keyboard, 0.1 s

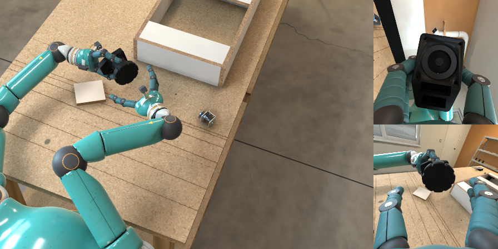R -88 1273 1051, -52 21 83, 79 -28 55, 126, tips 0 -75 146, 12 74 147, -12 74 147. L -135 1288 1132, 92 -14 -36, -15 -99 -1, 38, tips 0 33 145, 12 -22 146, -12 -23 147. Camera 1569, 5 81 58, 100 -7 0

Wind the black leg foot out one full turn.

R> a2 w4 i1 j2 L> x15
